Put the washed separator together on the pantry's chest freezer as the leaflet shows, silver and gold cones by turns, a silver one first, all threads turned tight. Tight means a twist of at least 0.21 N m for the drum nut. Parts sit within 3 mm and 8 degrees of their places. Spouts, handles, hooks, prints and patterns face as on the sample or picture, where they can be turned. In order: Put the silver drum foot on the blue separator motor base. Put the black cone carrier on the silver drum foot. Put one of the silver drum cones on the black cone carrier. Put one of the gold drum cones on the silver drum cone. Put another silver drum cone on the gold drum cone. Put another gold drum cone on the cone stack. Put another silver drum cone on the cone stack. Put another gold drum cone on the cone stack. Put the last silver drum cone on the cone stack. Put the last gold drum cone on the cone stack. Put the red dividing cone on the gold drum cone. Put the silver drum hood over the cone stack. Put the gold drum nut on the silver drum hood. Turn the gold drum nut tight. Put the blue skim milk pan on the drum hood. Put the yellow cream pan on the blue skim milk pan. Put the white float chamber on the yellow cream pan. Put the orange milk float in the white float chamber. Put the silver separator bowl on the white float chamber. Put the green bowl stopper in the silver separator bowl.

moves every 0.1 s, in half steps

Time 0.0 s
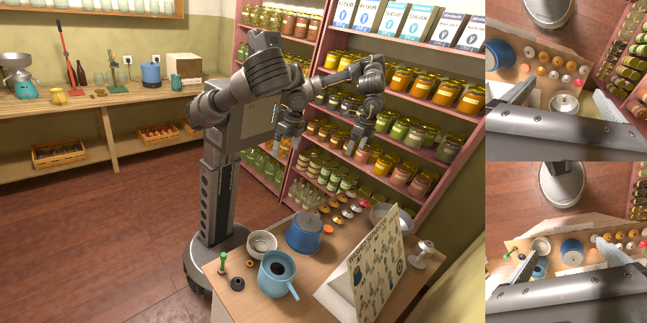C534 R558628461500600500575500566110e523543411 L641635490500600500575500566110e656557549

hold
B505500495
B517500483
B530499471
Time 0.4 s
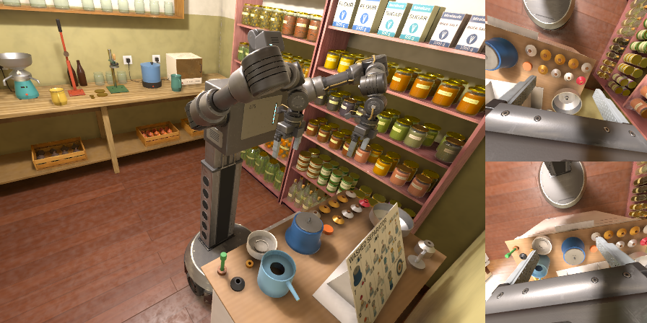C534 R558628458500600499577500564110e523543409 L642634484500600499577500564110e658557544

R505504487 L506504486 B533499468
B524499477
hold
hold
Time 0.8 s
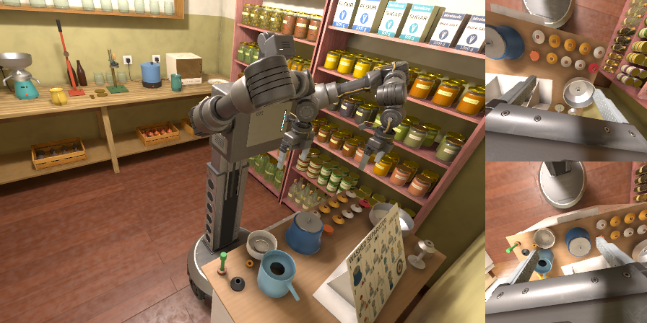C534 R562629444499600502581500559110e521544401 L647636465499600501580500560110e665557525

L484490530
hold
hold
hold
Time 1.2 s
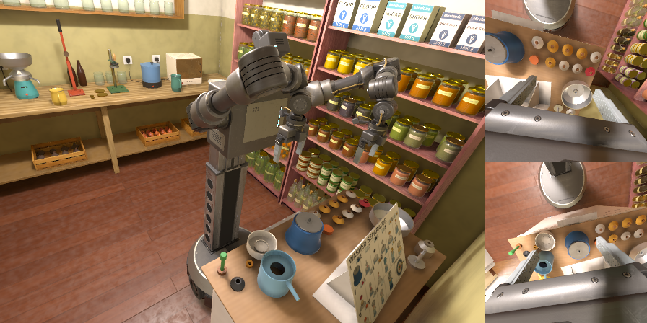C534 R559627450501600499580500560110e521543401 L643634472500600499580500560110e665557527

hold
hold
hold
hold
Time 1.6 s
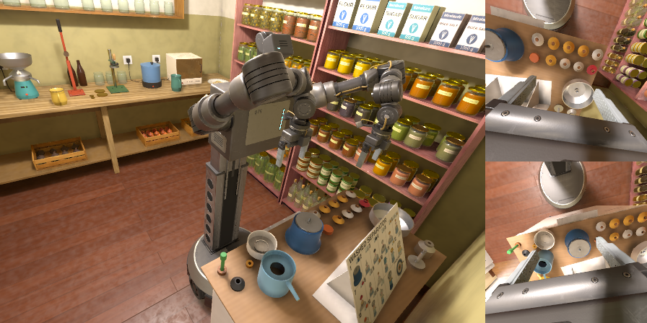C534 R560628448500600500580500560110e521544401 L645635469500600500580500560110e665557526

R486510491500506500460 L512504495500500500460e496494493
R482528462500514500460 L538518468501502499460e494496481
R476546435500528500460 L566534445497506497460e501516472
R467558425500540500464 L581542435493510495460
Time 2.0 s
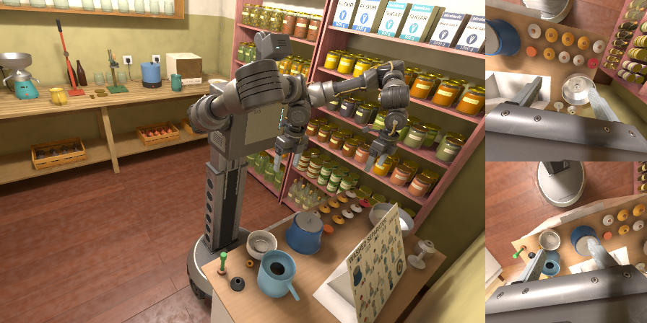C534 R556635439500600500588500548073e518547396 L654639462501600499582500558081e665558523

R460562423500550500500e450538445 L587546435489514494460
R457562426500556500500e444530453 L587548438483518491460
R457562426500560500500e444536453 L581548437481520491466
R457564423500564500500 L577546436478518490500
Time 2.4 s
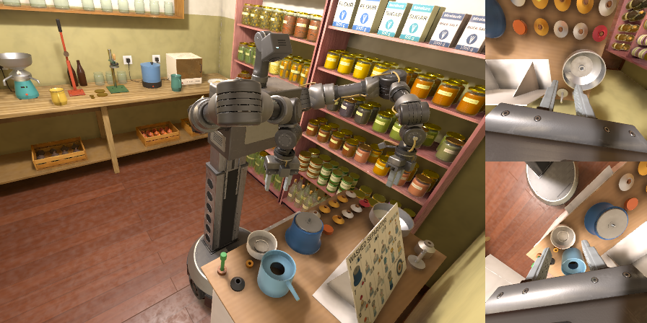C534 R547648424500600500600500509058e507555385 L671649449505599488588502547026e667566517

R460566420500570500500 L573548434478518490500
R460568420499572499500 L567552434479518489500
R458568422497574500500 L561558436479518489500
R457566423499574501500 L557562435476518489500e508550479
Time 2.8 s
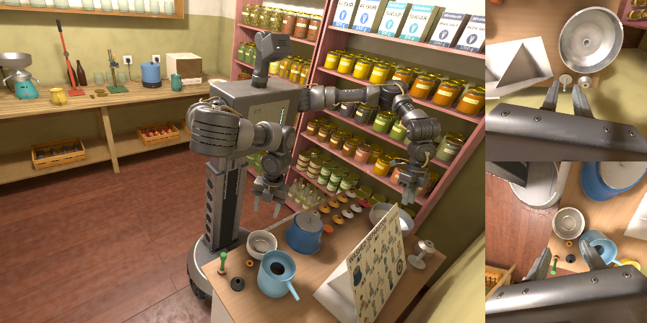C534 R539662407500600500591500458058e495569375 L685660435509596473594501535026e669576513

R458566424500574500500 L554570432476518489500
R460568423499572499500e434554478 L549576426479516489500
R460570423499570499500 L542578424482512492500
R461570424499566499500 L535572428487506495500
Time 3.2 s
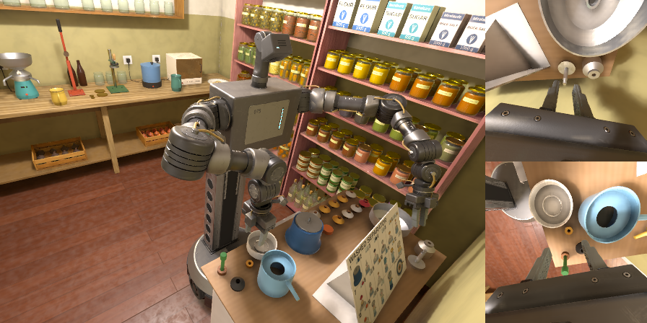C534 R530677391500600500558500418058e481581370 L695676421511591460597500525026e669588506

R461572427500562500500 L524558443492504497500
R462572429500556500500 L512540460494502500500
R464572433497548500500 L505520479
R470568443497540500500
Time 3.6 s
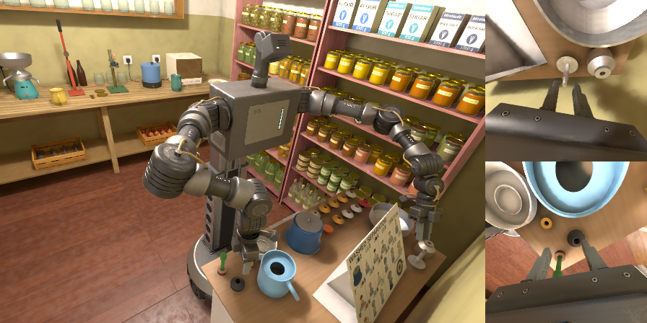C534 R523692377500600500523500403058e471593368 L698683413511590457597500524026e666597497

R481554461499528499500 L500500500
R490540477499518499500
R495522491
R499508499500502500500
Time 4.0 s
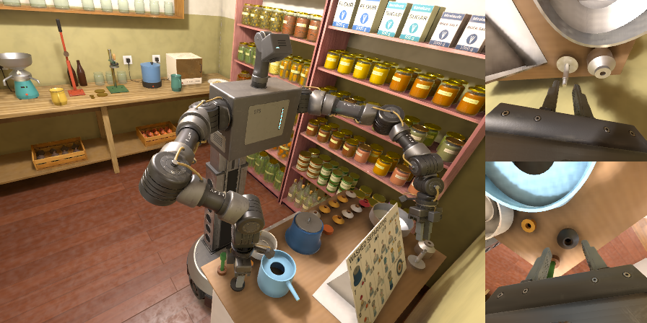C534 R520699372500600500512500401058e468599368 L698683413511590457597500524026e666598497

hold
hold
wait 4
L499500499
hold
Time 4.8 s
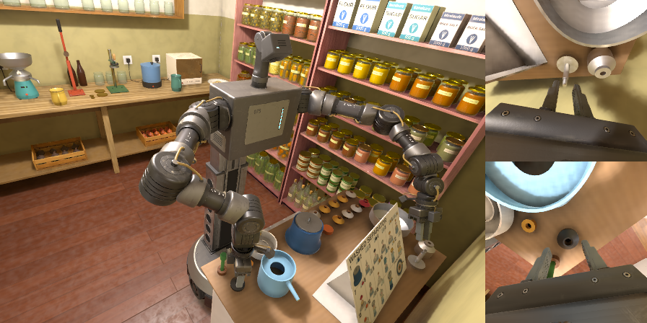C534 R521699373500600500512500401058e468599368 L698683413511590457597500524026e666598497

hold
hold
L503518489
L504538478
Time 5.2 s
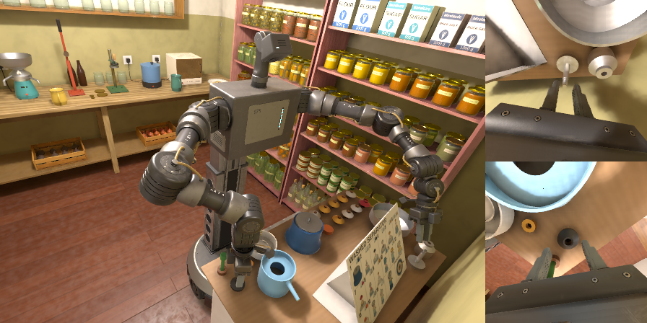C534 R521699373500600500512500401058e468599368 L698685412511590457597500524026e666599496

L504556469
L507560469
L506554473
L505538482
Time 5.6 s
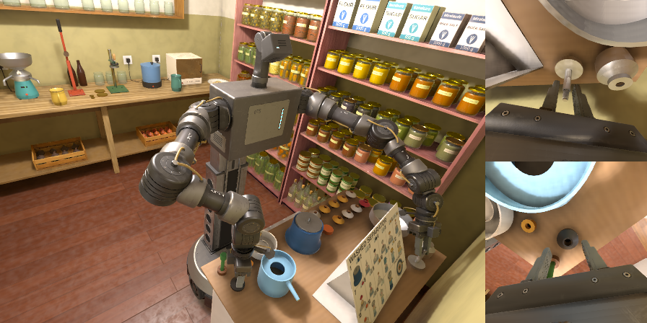C534 R521699372500600500512500401058e468599368 L699697406510590457597500524026e659610486

L503520492
hold
hold
L500500500500500500497
L500500500500500500496
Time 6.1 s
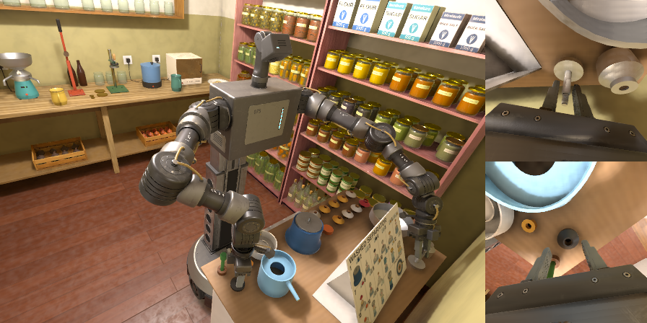C534 R521699373500600500512500401058e468599368 L699698405511590457597500524026e657613484

hold
hold
L500498500500500500497
hold
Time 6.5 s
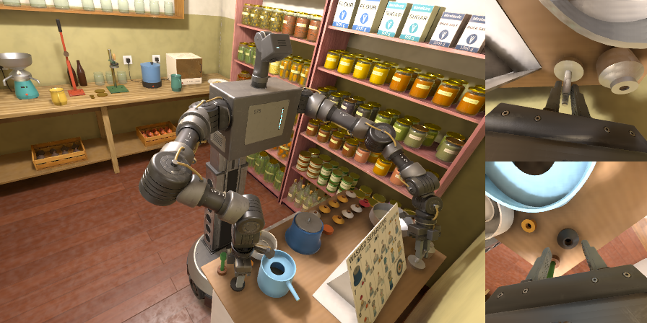C534 R521699373500600500512500401058e468599368 L699698405511590457597500524019e657613483

L500500500500500500497
L500500500
L500500500500500500497
hold
L500496500
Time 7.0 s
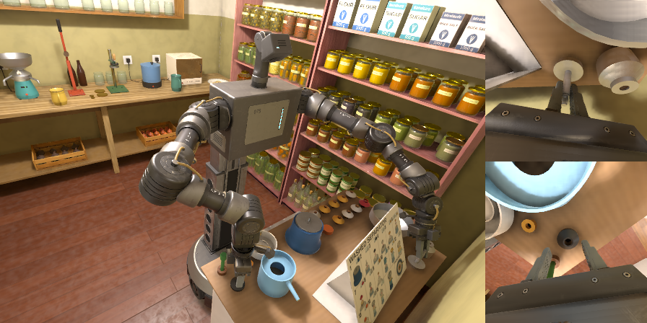C534 R521699372500600500512500401058e468599368 L699698405511590457597500524014e657613483

L500484500
L500464500
L500432500e515444516
L497404503e519420521
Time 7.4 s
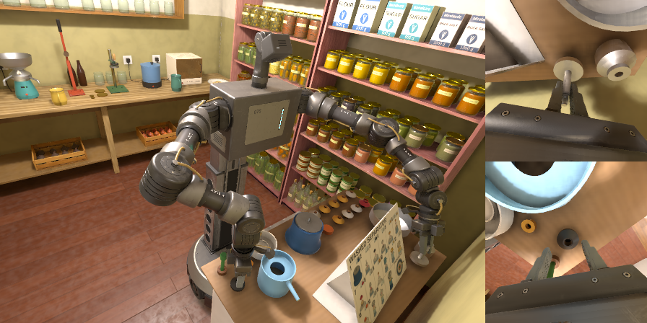C534 R521699372500600500512500401058e468599368 L700689405511590457597500524014e659607485

L484388503501500501500
L467390503503500503500
L453394502504500504500
L445396502504502507500
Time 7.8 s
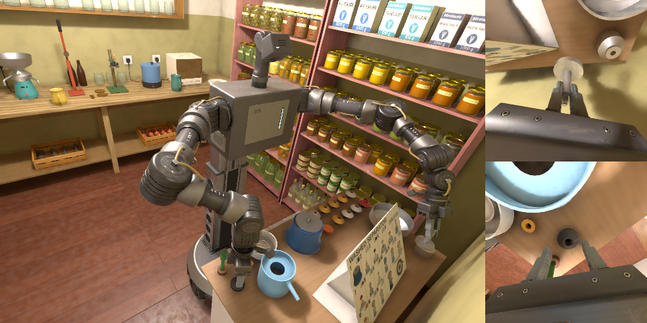C534 R521699372500600500512500401058e468599368 L692667406509591459597502524014e661590490

L438400503504504507500
L430404504503506506500e494428517
L425406506504512504500e488428514
L423410508504520504500e485434513
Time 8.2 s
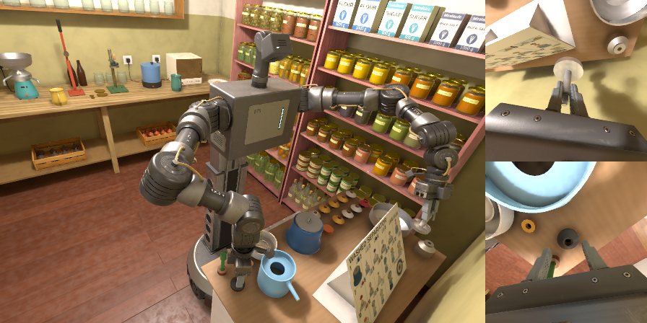C534 R521699373500600500512500401058e468599368 L678647407503592461598504518014e660575494

L420416507504524504500
L419426509504526504500
L416438511504528504500
R500500500 L414450513501528504500
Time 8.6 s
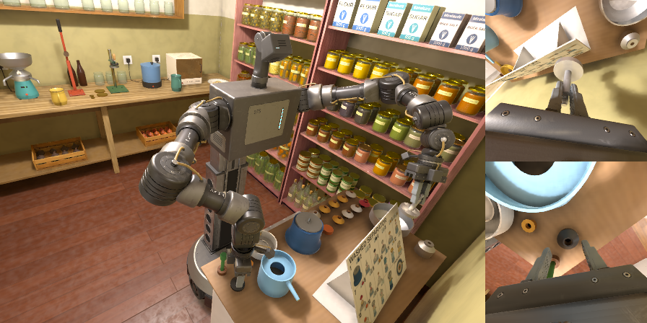C534 R521699372500600500512500401058e468599368 L662633409494593463600507500014e658564496

L411464516500528503500
L411478518500530503500
L410494520499530501500e502486514
L410508523497528503500e505494514
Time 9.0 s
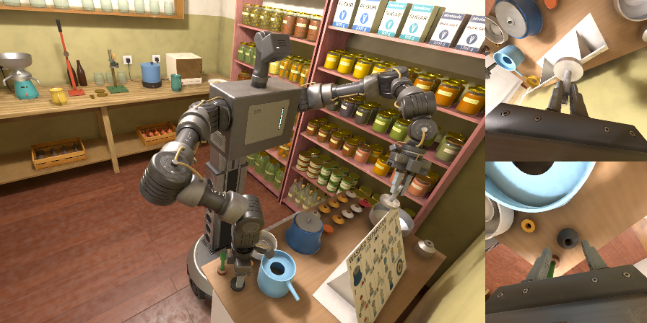C534 R521699372500600500512500401058e468599368 L643629412485592464598507479014e657560500

L408522524497528503500
L408530524497530503500
L407538525496530501500
L404544525494528500500
